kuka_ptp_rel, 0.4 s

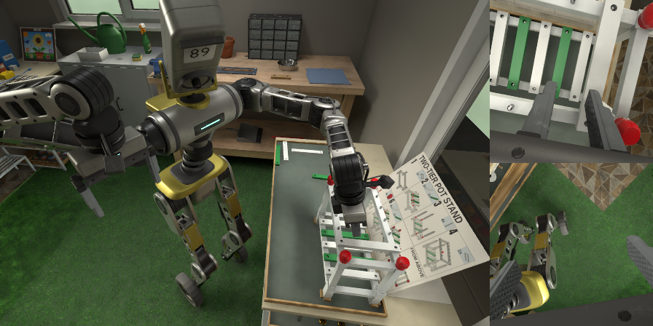R joints 20 127 16 118 -39 102 -148, 247 -320 473, 0 0 -100, 0 -100 0, 110. L joints 93 12 -86 67 71 -96 -91, 581 83 272, 27 20 -94, 59 -81 0, 31. Torso joints 443. Base. Camera 651 -405 844, -53 54 -66, 72 69 -1

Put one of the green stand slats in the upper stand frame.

R: PTP_REL {A1 -0.22, A2 0.57, A3 0.56, A4 -1.33, A5 0.55, A6 0.86, A7 -0.57}
L: PTP_REL {A1 2.56, A2 21.92, A3 0.48, A4 21.84, A5 7.49, A6 -1.98, A7 -0.95}
SET_torso({t1 -7.1})
